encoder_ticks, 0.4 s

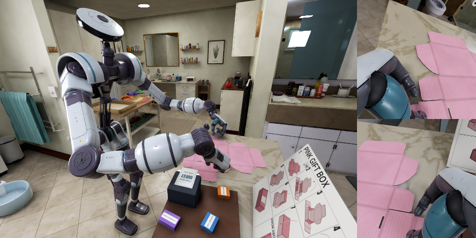R joints 55 34 -38 86 63 -74 37, 749 -141 57, -34 48 -81, 94 9 -34, 16, tips 21 33 153, 23 83 155, 9 54 93. L joints 33 40 -18 91 72 -60 42, 710 248 31, -11 -79 -61, -94 -12 33, 16, tips 21 -32 153, 23 -83 155, 8 -54 93. Torso joints 537. Base. Camera 835 -812 585, -34 86 -38, 93 36 -3
2669,2434,1616,3023,2770,1208,2472,16,21,33,153,23,83,155,9,54,93,2428,2504,1840,3088,2867,1363,2525,16,21,-32,153,23,-83,155,8,-54,93,537,0,0,2048

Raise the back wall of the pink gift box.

2710,2401,1574,2955,2737,1196,2404,16,21,33,153,22,83,154,9,54,93,2433,2497,1837,3075,2861,1368,2522,16,21,-32,153,23,-83,155,8,-54,93,537,0,0,2048
